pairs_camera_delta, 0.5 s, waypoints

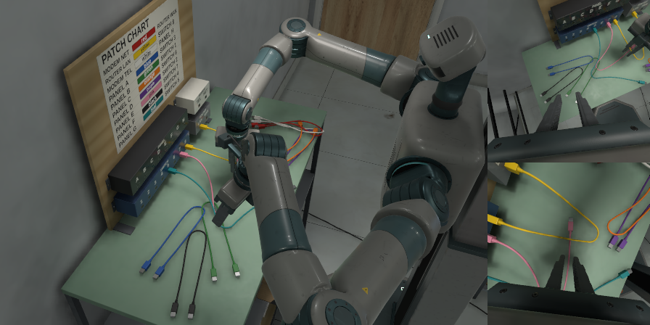R -20 18 1468, 0 64 76, 99 10 -8, 21. L -45 120 1045, -32 54 78, 58 -54 61, 36. Base. Camera 1054, 2 -74 -67

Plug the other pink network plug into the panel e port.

R: position x=+0 y=+33 z=+24 rotation rx=+0.0 ry=+0.1 rz=+0.0 | L: position x=+0 y=+0 z=+0 | base forward=+0 left=+0 turn_left=+0.0
